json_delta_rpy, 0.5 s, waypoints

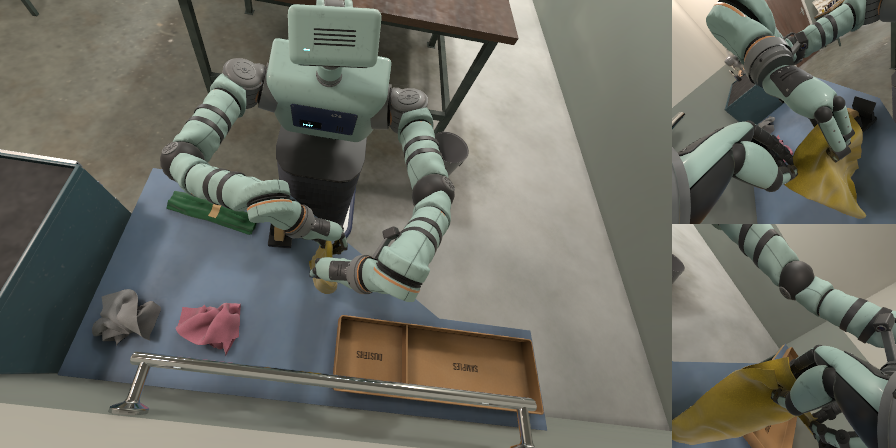R 560 62 250, 13 15 -98, -7 99 15, 0, tips 13 36 102, 18 47 105, 4 48 104. L 622 66 269, -18 0 -98, -3 100 1, 0, tips 13 -35 103, 17 -47 104, 3 -46 104. Base. Camera 810 31 875, -44 5 -90, -11 99 11

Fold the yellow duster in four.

{"right": {"position": {"x": 2.3, "y": 83.5, "z": -6.8}, "rotation": {"roll": -0.1, "pitch": 0.0, "yaw": 0.0}, "thumb": {"thumb_x": 0.6, "thumb_y": 5.0, "thumb_z": -2.0}, "index": {"index_x": -0.3, "index_y": -4.3, "index_z": -1.4}, "middle": {"middle_x": 0.0, "middle_y": -1.3, "middle_z": -0.7}}, "left": {"position": {"x": 3.4, "y": 83.1, "z": -6.4}, "rotation": {"roll": -0.2, "pitch": 0.1, "yaw": 0.0}, "thumb": {"thumb_x": 1.2, "thumb_y": -5.9, "thumb_z": -2.0}, "index": {"index_x": 0.4, "index_y": 4.1, "index_z": -1.4}, "middle": {"middle_x": 0.1, "middle_y": 0.6, "middle_z": -0.1}}}
